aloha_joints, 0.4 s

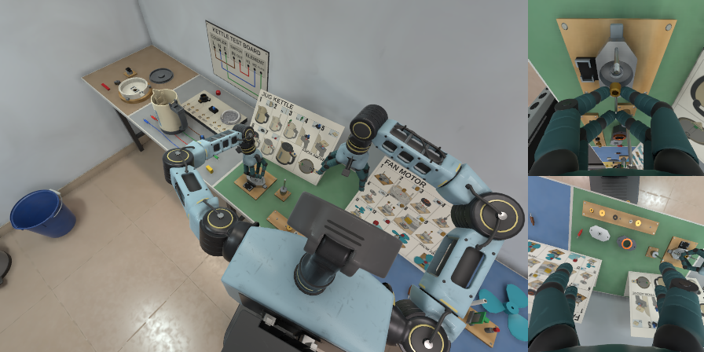R joints 119 14 -91 88 118 -97 -14, 412 9 372, 0 0 -100, 0 100 0, 112, tips 19 -66 131, 19 66 131, -19 66 131, -19 -66 131. L joints 72 65 -89 82 -74 74 -3, 474 331 78, -9 -35 -93, 97 -26 0, 11, tips 19 12 131, 19 -15 131, -19 -8 128, -19 8 128. Torso joints 686. Base. Camera -98 46 1020, 51 23 -83, 44 -90 2
[1.259, 1.132, -1.551, 1.440, -1.287, 1.287, -0.047, 0.10, 0.019, 0.012, 0.131, 0.019, -0.015, 0.131, -0.019, -0.008, 0.128, -0.019, 0.008, 0.128, 2.073, 0.251, -1.590, 1.544, 2.055, -1.685, -0.253, 1.00, 0.019, -0.066, 0.131, 0.019, 0.066, 0.131, -0.019, 0.066, 0.131, -0.019, -0.066, 0.131, 0.686, 0.000, 0.000, 0.000]

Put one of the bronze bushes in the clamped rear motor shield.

[1.223, 1.095, -1.564, 1.392, -1.299, 1.251, -0.065, 0.00, 0.019, 0.006, 0.128, 0.019, -0.006, 0.128, -0.019, -0.007, 0.128, -0.019, 0.007, 0.128, 2.073, 0.251, -1.590, 1.545, 2.055, -1.685, -0.252, 1.00, 0.019, -0.066, 0.131, 0.019, 0.066, 0.131, -0.019, 0.066, 0.131, -0.019, -0.066, 0.131, 0.686, 0.000, 0.000, 0.000]
